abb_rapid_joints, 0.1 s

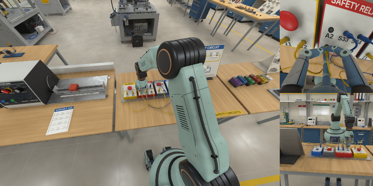R joints -12 38 91 -3 43 123, 524 118 79, 1 0 -100, -32 -95 0, 6, tips 0 -9 146, 9 4 147, -12 6 146. Torso joints 276. Base. Camera 44 199 716, 58 -8 -81, -14 -99 0
MoveAbsJ [-12.4,38.1,90.7,-2.9,43.1,122.8], vmax, fine, tool0;
g_MoveTo 5.6;
Set_thumb [0.0,-8.7,145.6];
Set_index [9.4,4.3,146.5];
Set_middle [-11.8,6.4,146.3];
Set_torso [275.6];
Set_base [0.0,0.0,0.0];

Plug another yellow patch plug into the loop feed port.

MoveAbsJ [-12.4,38.9,90.5,-2.9,42.6,122.8], vmax, fine, tool0;
g_MoveTo 25.1;
Set_thumb [0.0,14.7,130.4];
Set_index [-21.7,-13.1,120.1];
Set_middle [19.4,-11.0,121.5];
Set_base [0.0,-0.1,0.0];
